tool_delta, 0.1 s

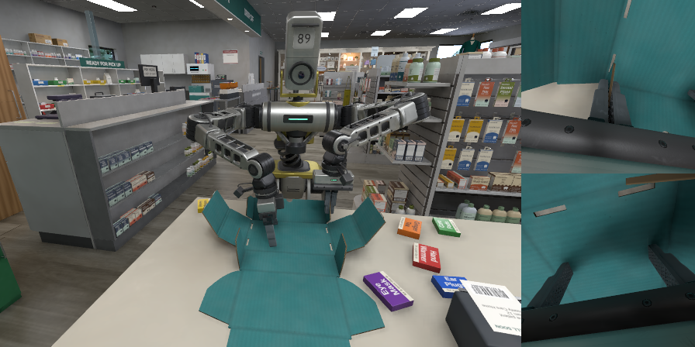R 37 430 667, 18 98 -2, 9 0 100, 105. L 210 378 707, 0 100 1, -100 0 9, 3. Base. Camera 446, 0 35 94, 100 0 0

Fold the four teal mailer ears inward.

R504502516500500498501 L525503519500504498501 B500500500
